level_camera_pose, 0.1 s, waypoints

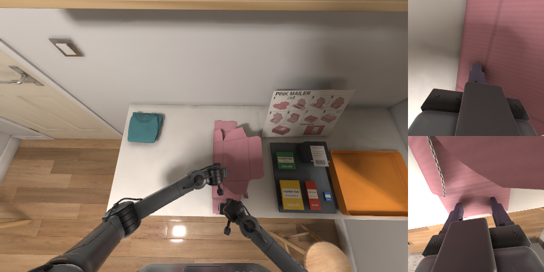R 119 918 -48, 0 100 1, 100 0 -5, 65. L 84 881 143, 20 94 27, 98 -20 -3, 0. Base. Head 0 69. Camera 932, 0 93 36, 100 0 0
R530729238500600501600500495065 L521720286520594527598480497000 B500500500 E500500

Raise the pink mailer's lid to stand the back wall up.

R531732237499600500600501496065 L522723285521594527598479497000 E503500
